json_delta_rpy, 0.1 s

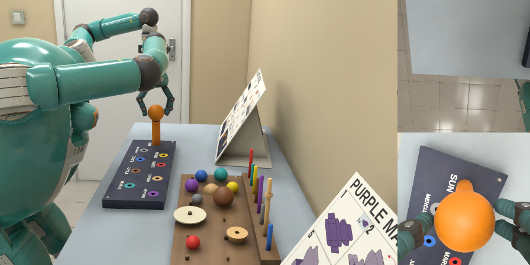R 329 256 143, 0 -1 -100, 93 36 0, 58, tips 0 -38 146, 12 37 147, -12 37 147. L 283 460 216, 0 0 -100, 0 -100 0, 126, tips 0 75 145, 12 -74 147, -12 -74 147. Base. Camera 482 -1042 508, 0 95 -32, 100 1 3

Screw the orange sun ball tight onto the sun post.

{"right": {"position": {"x": 0.7, "y": 0.4, "z": 0.1}, "rotation": {"roll": 0.1, "pitch": -0.1, "yaw": 11.7}}}
